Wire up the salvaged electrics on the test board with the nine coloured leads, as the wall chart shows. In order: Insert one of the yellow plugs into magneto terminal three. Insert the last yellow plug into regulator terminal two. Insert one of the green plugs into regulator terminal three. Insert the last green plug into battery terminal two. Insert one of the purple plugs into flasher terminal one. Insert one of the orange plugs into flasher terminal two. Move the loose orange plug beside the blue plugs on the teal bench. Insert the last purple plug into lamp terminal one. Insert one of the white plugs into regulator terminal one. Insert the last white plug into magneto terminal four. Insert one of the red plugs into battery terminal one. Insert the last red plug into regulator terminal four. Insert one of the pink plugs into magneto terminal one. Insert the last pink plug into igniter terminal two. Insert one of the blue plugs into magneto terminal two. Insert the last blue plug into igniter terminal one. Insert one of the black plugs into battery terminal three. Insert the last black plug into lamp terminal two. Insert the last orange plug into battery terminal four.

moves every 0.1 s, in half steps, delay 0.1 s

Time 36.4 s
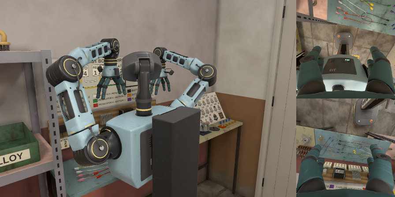C513 R514558563500600500435500424112t519434631i519566631m481566631r481434631e571531520 L453549497500600500565500576112t519566631i519434631m481434631r481566631e426517429

R501498496 L501500496
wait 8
Lt500499500i500501500m500501500r500499500
Lt500488500i500512500m500512500r500488500
hold
Lt500489500i500511500m500511500r500489500
Lt500489500i500511500m500511500r500489500
Lt500489498i500511500m500511500r500489500
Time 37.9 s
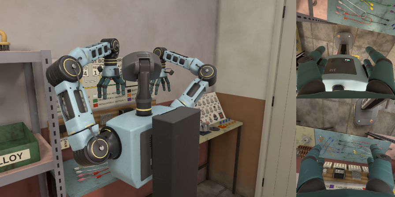C513 R514558563500600500435500424112t519434631i519566631m481566631r481434631e571531520 L453549497500600500565500576091t519553631i519446631m481446631r481554631e426517429

Lt500489494i500511496m500511496r500489496
Lt500487486i500511490m500511490r500489490
Lt500484483i500515484m500515484r500485484
Lt500487486i500515484m500515484r500485484
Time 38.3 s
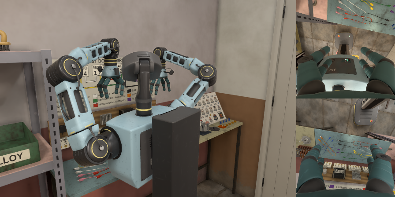C513 R514558563500600500435500424112t519434631i519566631m481566631r481434631e571531520 L453549497500600500565500576062t519537622i519459626m481459626r481541626e426517429

Lt500491490i500512487m500512487r500488487
Lt500494495i500508491m500508491r500492491
Lt500498497i500506494m500506494r500494494
Lt500498499i500502498m500502498r500498498
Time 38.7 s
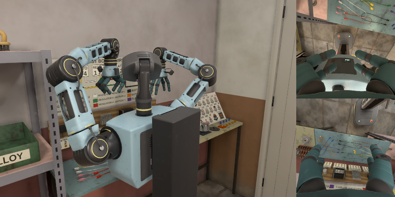C513 R514558563500600500435500424112t519434631i519566631m481566631r481434631e571531520 L453549497500600500565500576035t519525610i519474611m481474611r481526611e426517429

Lt500500499i500499500m500499500r500501500
Lt500495498i500505498m500505498r500495498
Lt500499500i500501499m500501499r500499499
Lt500496498i500507496m500507496r500493496
Lt500501501i500499500m500499500r500501500
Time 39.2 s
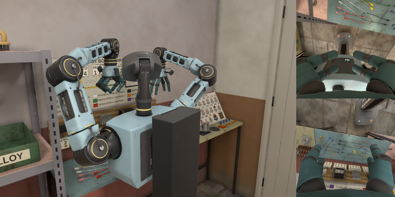C513 R514558563500600500435500424112t519434631i519566631m481566631r481434631e571531520 L453549497500600500565500576028t519522609i519478608m481478608r481522608e426517429

Lr500501501
hold
Li500499501m500499501r500501501
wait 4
L501498494
hold
hold
L501498494
hold
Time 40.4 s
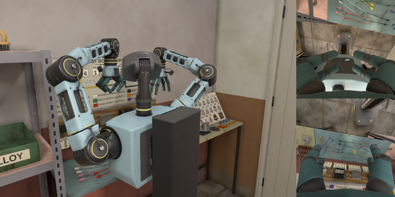C513 R514558563500600500435500424112t519434631i519566631m481566631r481434631e571531520 L453549497500600500565500576029t519523609i519477609m481477609r481523609e426517429

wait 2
B501498499
B502493495
L500500498 B505485490
B507477485
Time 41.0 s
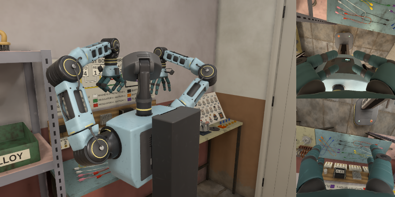C513 R515558563500600500434500425112t519434631i519566631m481566631r481434631e572531521 L454549498500600500565500576029t519523609i519477609m481477609r481523609e426517431

B510469481
B512462476
B514456472
B515451468
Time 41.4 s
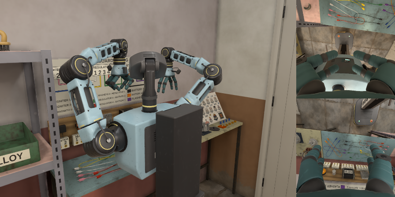C513 R531558578500600500429500430112t519434631i519566631m481566631r481434631e585531531 L465549517500600500571500571029t519523609i519477609m481477609r481523609e433517452

B516446465
B517442463
B518439461
B518437459
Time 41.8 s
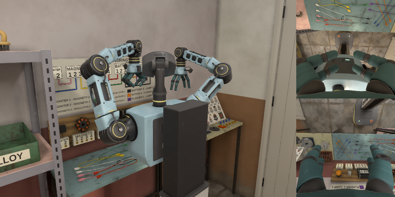C513 R552558594500600500423500436112t519434631i519566631m481566631r481434631e599531541 L480549540500600500577500564029t519523609i519477609m481477609r481523609e441517474

B518436459
B519436459
B519437459
B518439460
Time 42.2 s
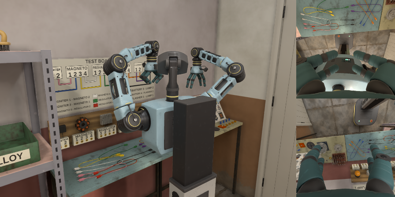C513 R586558614500600500415500447112t519434631i519566631m481566631r481434631e627531556 L508549570500600500585500553029t519523609i519477609m481477609r481523609e461517514

B517442463
B516446466
B515450468
B513456471
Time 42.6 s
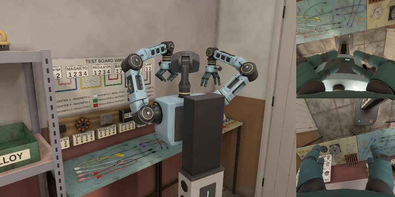C513 R610558625500600500411500455112t519434631i519566631m481566631r481434631e643531563 L528549589500600500589500545029t519523609i519477609m481477609r481523609e474517534

B512462475
B510469480
B508476485
B505484490
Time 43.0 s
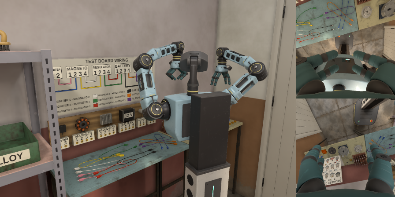C513 R630558633500600500408500462112t519434631i519566631m481566631r481434631e661531568 L546549602500600500592500538029t519523609i519477609m481477609r481523609e490517553

B503492495
hold
hold
hold
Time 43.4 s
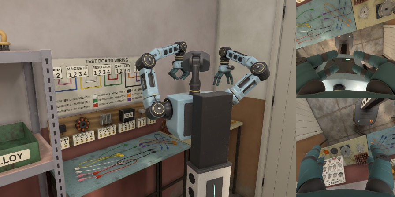C513 R632558633500600500407500463112t519434631i519566631m481566631r481434631e663531569 L547549603500600500593500538029t519523609i519477609m481477609r481523609e492517555

hold
hold
hold
hold
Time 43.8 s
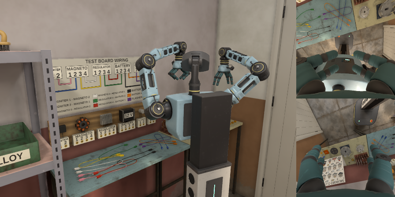C513 R632558633500600500407500463112t519434631i519566631m481566631r481434631e663531569 L548549603500600500593500538029t519523609i519477609m481477609r481523609e492517556

hold
L497498496
R498492498e500494500 L498492498e502492502
R500480498e500482500 L500480498e502482502
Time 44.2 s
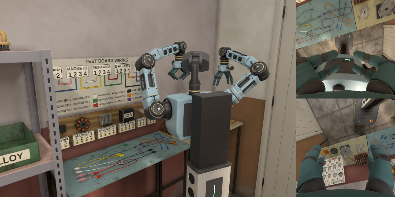C513 R632558633500600500407500463112t519434631i519566631m481566631r481434631e663531569 L547549603500600500593500538029t519523609i519477609m481477609r481523609e492517556

R500464498e500466500 L500466498e502466500
R499448496e500454502 L499450496e502454500
R499434496e498444502 L499436496e504446501
R499432496e498442502 L499434496e504444502
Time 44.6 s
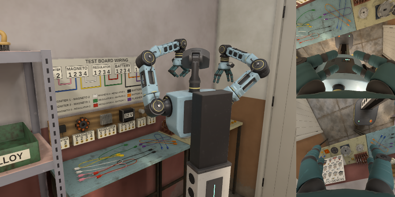C513 R632552633500600500407500463112t519434631i519566631m481566631r481434631e663527569 L548543603500600500593500538029t519523609i519477609m481477609r481523609e492513556

R498436498e498442502 L499436496e504444502
R498442498e500444502 L499442496e502444500
R498442498e500444500 L499442496e502444500
R499444496e502446500 L499446496e500444500
